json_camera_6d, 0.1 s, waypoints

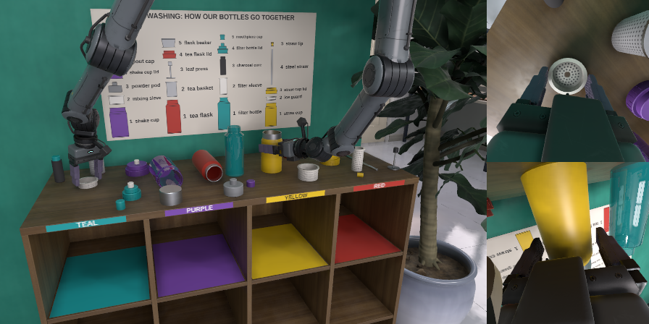R 104 -60 1309, -67 -10 74, -74 22 -64, 94. L -515 53 1193, -16 89 44, 63 -25 73, 67. Base. Camera 1354, 0 -95 -32
{"right": {"position": [0.104, -0.060, 1.309], "rotation": [0.096, 0.972, 0.216, -0.739, 0.215, -0.638], "gripper": 0.094}, "left": {"position": [-0.515, 0.053, 1.193], "rotation": [-0.758, -0.390, 0.523, 0.633, -0.249, 0.733], "gripper": 0.067}, "base": [0.000, 0.000, 0.000]}

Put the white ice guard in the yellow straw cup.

{"right": {"position": [0.104, -0.060, 1.309], "rotation": [0.100, 0.971, 0.217, -0.736, 0.219, -0.641], "gripper": 0.094}, "left": {"position": [-0.515, 0.053, 1.194], "rotation": [-0.760, -0.397, 0.514, 0.629, -0.254, 0.735], "gripper": 0.027}, "base": [0.000, 0.000, 0.000]}
